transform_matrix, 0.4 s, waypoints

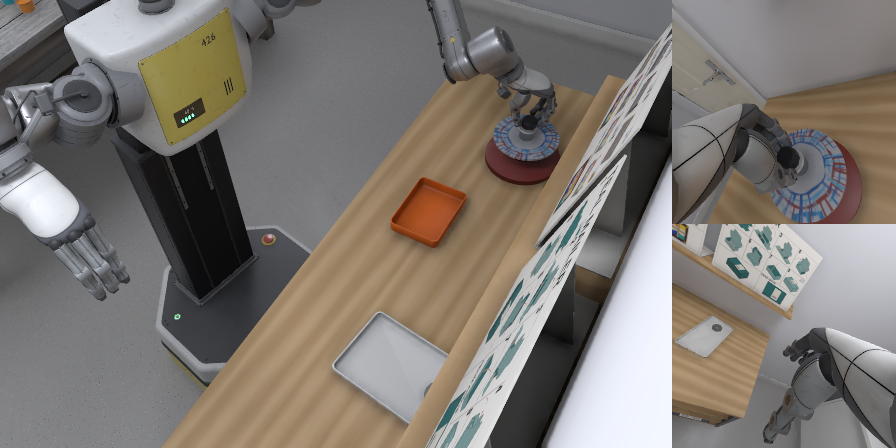R 443 -409 496, 0 0 -100, 100 0 0, 104, tips 9 -10 133, 25 112 135, 7 113 135, -11 113 131. L 576 542 127, -1 0 -100, -62 -79 0, 32, tips 15 -27 134, 26 -75 136, 7 -75 136, -11 -69 131. Base. Camera 1070 -522 1187, -46 41 -78, 73 68 -7
right matrix: 0.000 1.000 -0.003 0.443 1.000 0.000 0.002 -0.409 0.002 -0.003 -1.000 0.496; gripper: 0.104; thumb: 0.009 -0.010 0.133; index: 0.025 0.112 0.135; middle: 0.007 0.113 0.135; ring: -0.011 0.113 0.131
left matrix: 0.786 -0.618 -0.008 0.576 -0.618 -0.786 0.002 0.542 -0.007 0.003 -1.000 0.127; gripper: 0.032; thumb: 0.015 -0.027 0.134; index: 0.026 -0.075 0.136; middle: 0.007 -0.075 0.136; ring: -0.011 -0.069 0.131
base: 0.000 0.000 0.000

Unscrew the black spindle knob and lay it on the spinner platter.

left matrix: 0.115 -0.993 -0.006 0.576 -0.993 -0.115 0.000 0.542 -0.001 0.005 -1.000 0.127; gripper: 0.039; thumb: 0.014 -0.023 0.134; index: 0.025 -0.078 0.135; middle: 0.007 -0.079 0.136; ring: -0.011 -0.079 0.131
